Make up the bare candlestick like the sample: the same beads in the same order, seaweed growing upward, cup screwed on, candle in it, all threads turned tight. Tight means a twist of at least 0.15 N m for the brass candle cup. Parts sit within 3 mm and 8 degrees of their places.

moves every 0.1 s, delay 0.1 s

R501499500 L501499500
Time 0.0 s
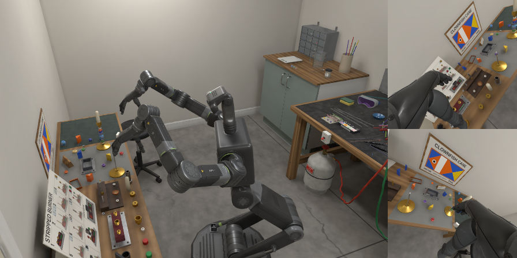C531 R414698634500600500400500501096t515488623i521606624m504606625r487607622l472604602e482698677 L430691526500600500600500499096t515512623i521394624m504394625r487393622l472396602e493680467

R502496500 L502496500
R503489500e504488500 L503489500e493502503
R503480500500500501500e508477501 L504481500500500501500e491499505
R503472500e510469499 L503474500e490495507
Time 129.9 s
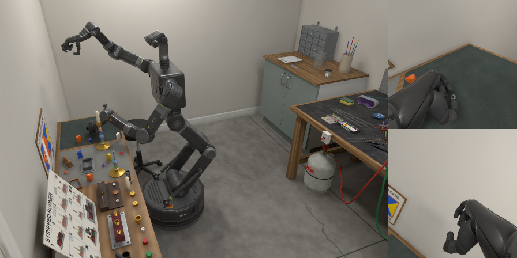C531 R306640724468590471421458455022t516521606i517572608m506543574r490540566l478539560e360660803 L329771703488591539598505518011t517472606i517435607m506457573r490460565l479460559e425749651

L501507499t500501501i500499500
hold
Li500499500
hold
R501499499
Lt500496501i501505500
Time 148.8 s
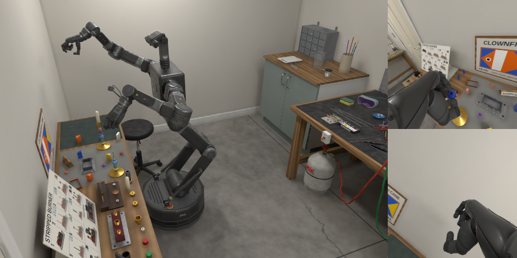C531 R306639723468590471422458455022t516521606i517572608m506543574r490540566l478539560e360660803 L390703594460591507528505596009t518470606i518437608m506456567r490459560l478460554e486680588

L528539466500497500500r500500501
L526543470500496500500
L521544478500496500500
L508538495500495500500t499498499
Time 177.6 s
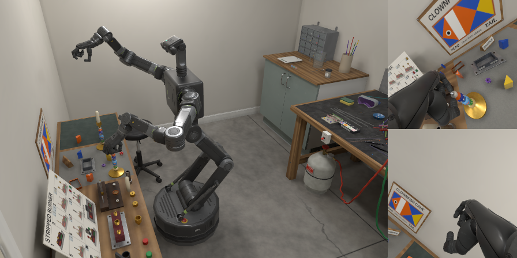C531 R335639687468590471421458455022t516521606i517572608m506543574r490540566l478539560e388660767 L392738586496600497586505550009t518470606i518437608m506455565r490458558l478459552e480693553

L513486479m500500506r500501503l501502506
L510486484m500500505r500500502
L507489491t499500500m500500504r500500502l500500503
Lr500500502
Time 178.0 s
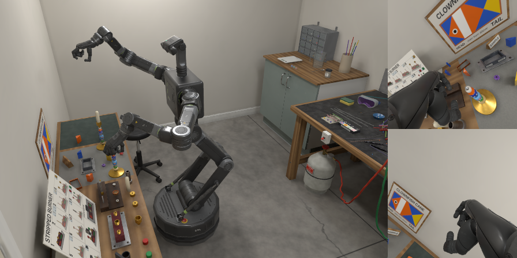C531 R335639687468590471422458455022t516521606i517572608m506543574r490540566l478539560e388660767 L396733578496600498586505550015t518474606i517432608m506456572r490459562l479461558e489690552

Lr500500502l500500501
L501499500r500500502
Lr500500502
hold
Lt501502504i500496505m500500504
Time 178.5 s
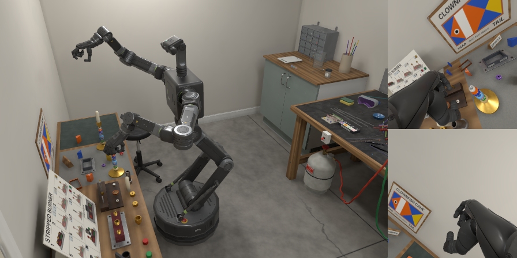C531 R335639687468590471421458455022t516521606i517572608m506543574r490540566l478539560e388660767 L397732577496600497586505550015t517474606i517432608m506456574r490459565l478461559e489690551

Lt501512514i500484515m499495523
Lt500526517i502472516m499472544
Lt500531512i506470509m500448543r500501501
Lt498525503i505483502m501446525
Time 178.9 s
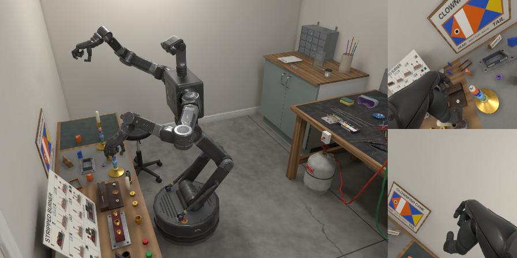C531 R335639687468590471422458455022t516521606i517572608m506543574r490540566l478539560e388660767 L397732577496600497586505550068t517499625i519403626m505430619r490459565l478461559e489690551

Lt498513499i504492499m502467506
Li502497499m501484500
hold
L501498500500499500500t499496501i501503501m500504500
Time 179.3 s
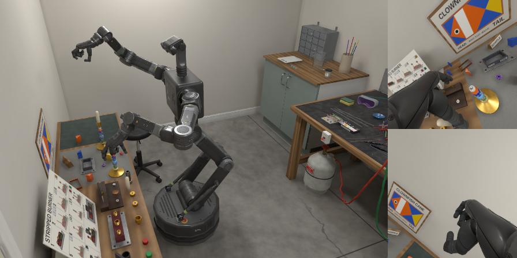C531 R335639687468590471422458455022t516521606i517572608m506543574r490540566l478539560e388660767 L397732577496600497586505550096t516511623i523395625m506394625r490460566l478461559e489690551

L506498492500495500500t499491501i500509501m500512500
L511498482500490500500t500486501i500511500m500512500
L517499471500486500500t500488500i500509499m500512500
L520500464500483500500t500489500i500509499m500512500
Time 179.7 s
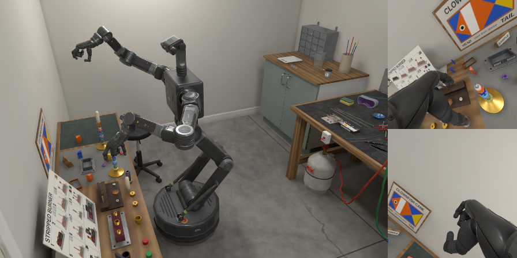C531 R335639687468590471421458455022t516521606i517572608m506543574r490540566l478539560e388660767 L399732573496600497582505557078t515500625i523407626m506406625r490460566l478461559e491689551

L522501458501480499500t500488500i500512500m500512500e519493499
L522502456501480499500t500498500i500502500m500502500
L522505454501480499500t500494500i500502501m500501500r500500499l500500499
L523508453500481499500t500499500i500503500m500503500r500499500l501500500
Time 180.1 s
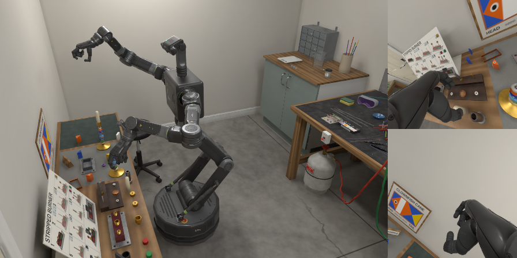C531 R335639687468590471422458455022t516521606i517572608m506543574r490540566l478539560e388660767 L407733556498600498564503577059t515490625i523415625m506417625r490460566l478461559e499688551

L523510452500481499500t500496500m500505500r500499500
L524511450500481500500t500497500i500504500m500504500r500500501l500500501
L524513451500482500500t500498500i500501500m500501500
L524515451500483500500t500494499i500503499m500503499r500500498l500499499
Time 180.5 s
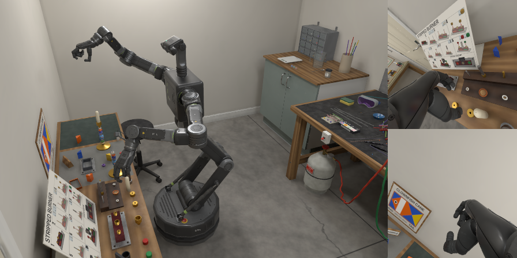C531 R335639687468590471422458455022t516521606i517572608m506543574r490540566l478539560e388660767 L416738536499600498542502591051t515486625i523419626m506421625r490460566l479461559e506688551

L524517452500484500500t500500499i500501500m500501500r500500499l501500500
L524518452500484500500t500496500i500503500m500503500r500500499l501500499
L524519453500485500500t500502500i500501500m500499500r500500501l500500501
L524520454501485500500m500499500
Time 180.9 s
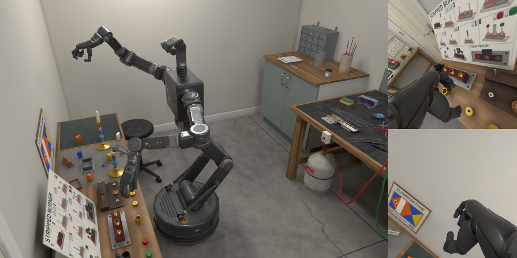C531 R335639687468590471422458455022t516521606i517572608m506543574r490540566l478539560e388660767 L425745517500600499522501598045t515483624i523422625m506423625r490460565l479461559e509688551

L523520456500487500500t500502500
L521519460500488500500
L517515468500491500500e493502499
L512510479500493500500e493501499
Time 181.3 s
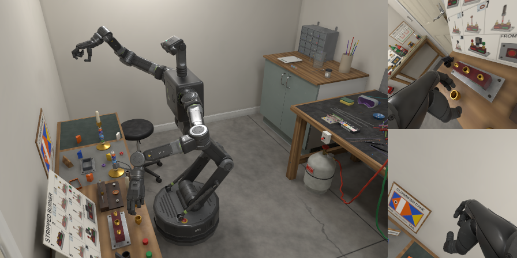C531 R335639687468590471422458455022t516521606i517572608m506543574r490540566l478539560e388660767 L434753500500600501504499600048t515485624i523422625m506422625r490460566l478461560e509690551

L506504490e495499499
L503501497
L501498500499500500500
L501498501
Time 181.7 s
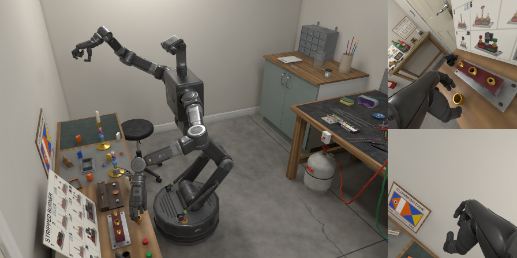C531 R335639687468590471422458455022t516521606i517572608m506543574r490540566l478539560e388660767 L436756495500600501500499600048t515485624i523422625m506422625r490460566l478461560e507690551

hold
L501502501t500498500i500501500m500501500
L502508500t500493500i500503500m500503500r500500498l501500498
L503512500t500498500i500501500m500501500r500501500l501500500
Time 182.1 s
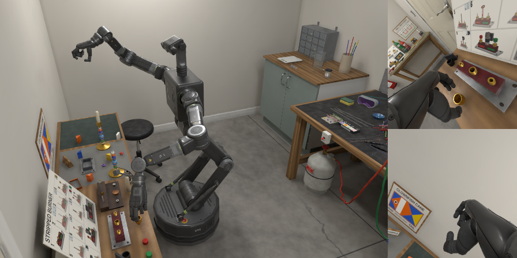C531 R335639687468590471422458455022t516521606i517572608m506543574r490540566l478539560e388660767 L436756495500600500500500600046t515484624i523423625m506423625r490460566l478461560e507690551

L502514501t500495500i500503500m500503500r500500499l500500499
L501513502t500502500i501500500m500499500r500500501l500500501
L500511502m500499500
L500507501i500499500m500499500
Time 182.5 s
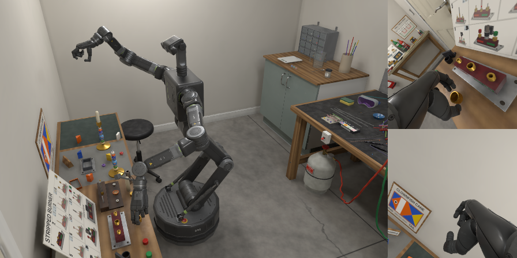C531 R335639687468590471422458455022t516521606i517572608m506543574r490540566l478539560e388660767 L437762495500600500500500600041t515481624i524425625m506424625r490460566l479461559e507691551

L500503501
hold
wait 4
L501497501
hold
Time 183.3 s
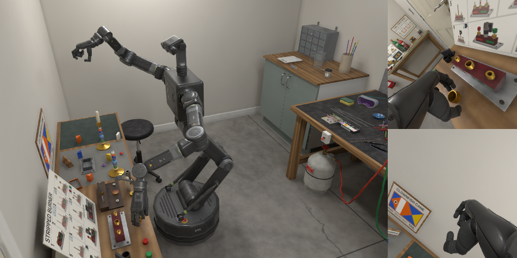C531 R335639687468590471422458455022t516521606i517572608m506543574r490540566l478539560e388660767 L436764495500600500500500600044t515482624i524424625m506424625r490460566l479461560e506692551

hold
hold
Rt500497500i500503500 Lt500497500i500502500m500503500
Rt499492503i499508503 Lt500495500i500504500m500505500
Rt499491505i499509506 Lm500505500
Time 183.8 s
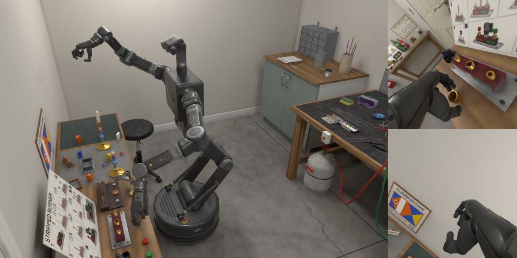C531 R335639687468590471422458455023t516520606i517573608m506543574r490540566l478539560e388660767 L437764495500600500500500600043t515482624i524425625m506424625r490460566l479461560e506692551

Rt499494504 Lt500496500i500504500m500505500
Rt499497503 Lt500497500i500504500m500505500
Rt500499502 Lt500497500i500504500m500505500
Lt500496500i500504500m500505500
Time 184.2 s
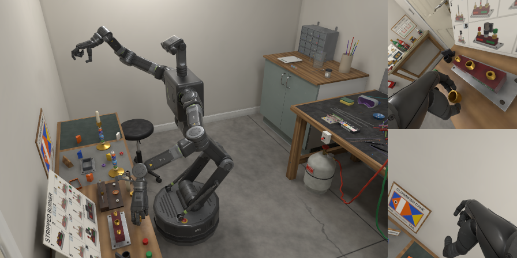C531 R335639687468590471422458455036t515512611i515582614m506543574r490540566l478539560e388660767 L437764495500600500500500600031t515477624i524430625m506431625r490460566l479461560e506692551

Lt500496500i500504500m500505500
Lt500496500i500504500m500501500
Lt500501500i500504500
Lt500496499i500501500m500503499
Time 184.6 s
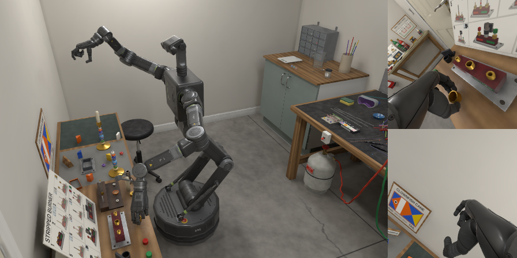C531 R335639687468590471422458455037t515511613i515582614m506543574r490540566l478539560e388660767 L437764495500600500500500600025t515474625i524434625m506435626r490460566l479461560e506692551

Lt501488497i499504499m500507498r500500498l500500498
R501500501 L500497502t501483496i499505498m500509497r500500497
R504506495499499499500 L500489502i499506498r500500497l501500497
R508514487499499498500 L498480504i499507498r500500497
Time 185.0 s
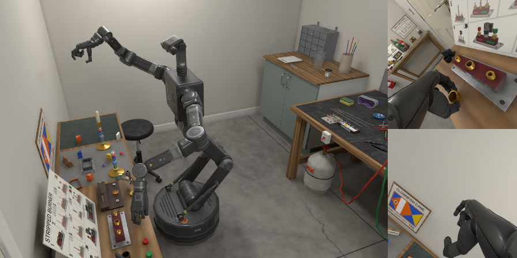C531 R335639687468590471422458455037t515511613i515582614m506543574r490540566l478539560e388660767 L437764495500600500500500600023t516473624i524435625m507435626r490460564l479461558e506692551

R512524478498498496500 L493474515500502500500m499509497r500500497l501499498
R515531471497498495500 L487474529500503500500t501484496r500500497l501500498
R518536466497498494500 L482472540500505500500t501482495i499508498m499510496r500500497l500500498
R519538465497497494500 L478472546500505500500t501480494i499509498m500511496l500500498
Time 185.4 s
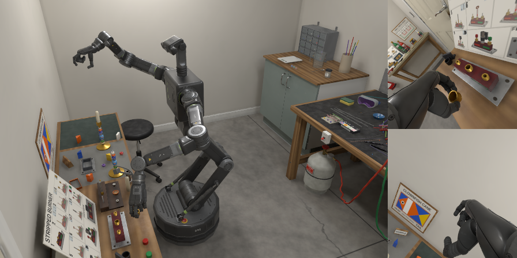C531 R340650677473591468420460454037t515511613i515582614m506543574r490540566l478539560e386665764 L433754502500600500502500600022t516472624i524435625m506436626r490460560l479460555e508689551

R520538464497497494500 L477472549500506500500t501479493i499510497r500499497l500500498
R521538466496497494500 L476472549500507500500m500511495l500499498
R522538466496497493500 L477472549500508500500l500499498
R522538467496497493500 L477473549501508500500
